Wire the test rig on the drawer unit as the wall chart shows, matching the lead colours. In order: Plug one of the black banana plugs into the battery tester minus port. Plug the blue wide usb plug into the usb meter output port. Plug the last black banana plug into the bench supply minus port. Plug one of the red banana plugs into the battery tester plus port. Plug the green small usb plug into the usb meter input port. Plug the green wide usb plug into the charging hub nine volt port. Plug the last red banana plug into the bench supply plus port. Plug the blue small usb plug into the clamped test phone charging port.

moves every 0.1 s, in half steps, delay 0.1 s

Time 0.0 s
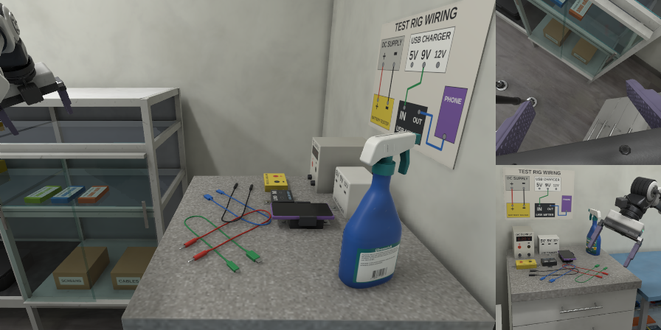C520 R382534421483583553569472567110e428520313

hold
B503502500
B510508500
B521517500
B531526501
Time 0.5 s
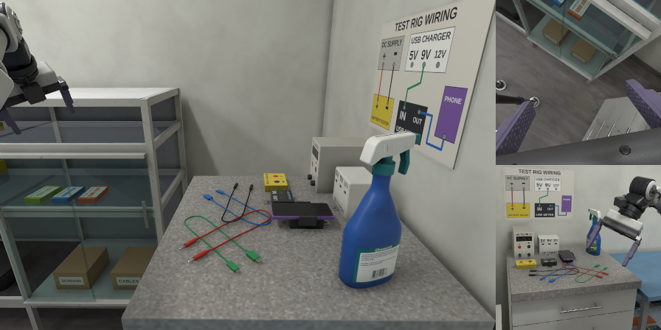C520 R386534423483583554569471566110e432520316

B540533501
B545537501
B549540500
B549540500
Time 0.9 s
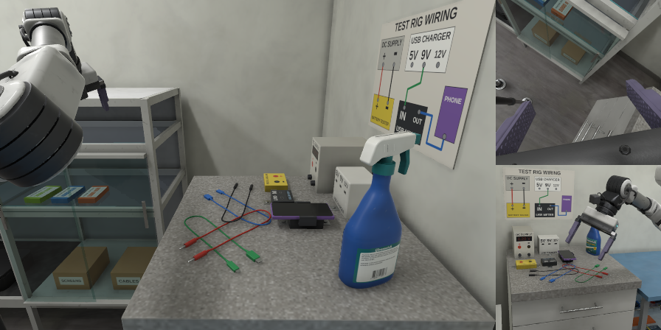C520 R404534437483583553569472567110e451520330

B547538501
B541534501
B534528501
B525521500
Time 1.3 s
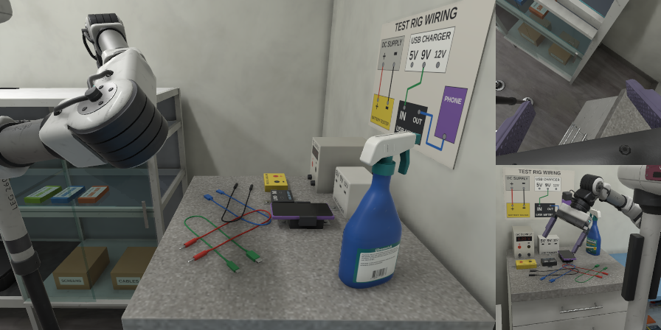C520 R423534451482583553569472567110e469520344

B515513500
hold
hold
hold
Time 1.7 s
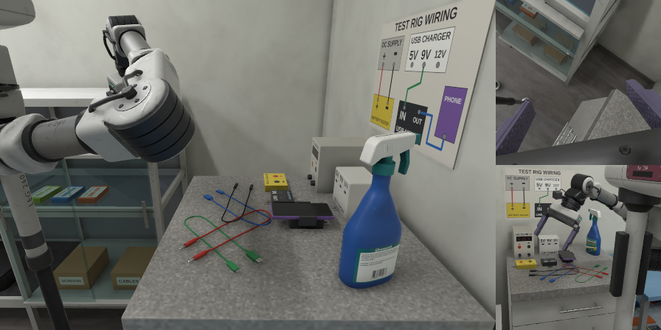C520 R427534454482583553569472567110e473520347

hold
hold
hold
hold
R500496500
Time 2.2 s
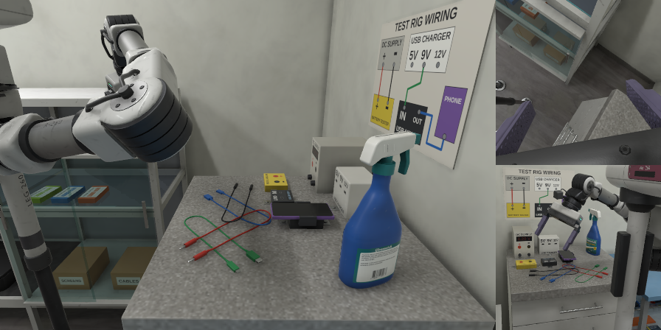C520 R426534454482583553569472567110e473520347

R500486500e500486500
R500468500e500468500
R500456500e500456500
R500456500e500456500
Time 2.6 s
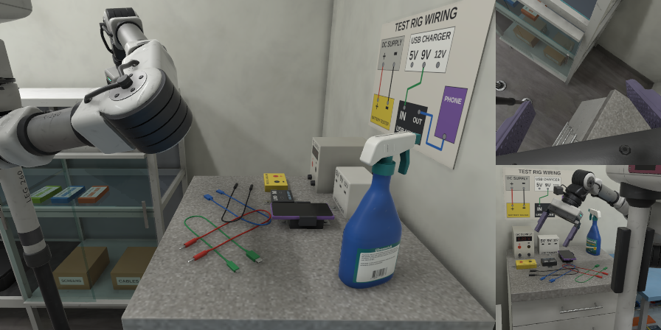C520 R426528454482583553569472567110e473515347

R500466500e500464500
R500482500e500480500
hold
hold
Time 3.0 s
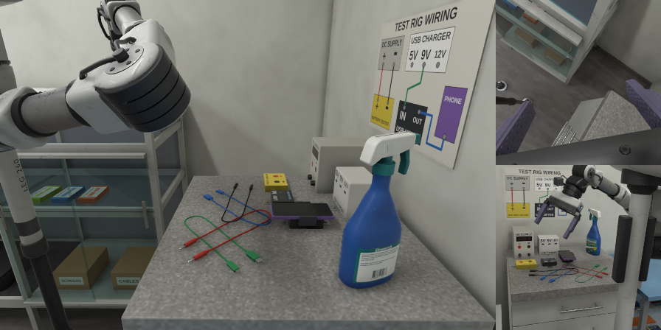C520 R426524454482583553569472567110e473510347

hold
hold
R526518499501508503460
R552538498500518504460
R574556496502526507460
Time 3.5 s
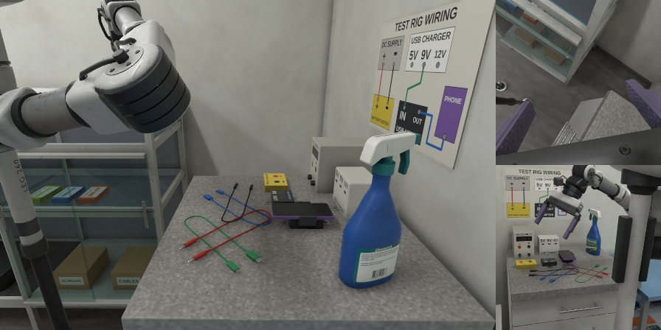C520 R430526454484582554572472564110e472513344

R584562498503528510460
R591566498503530510460
R591568496503530510460
R591566496503532508460
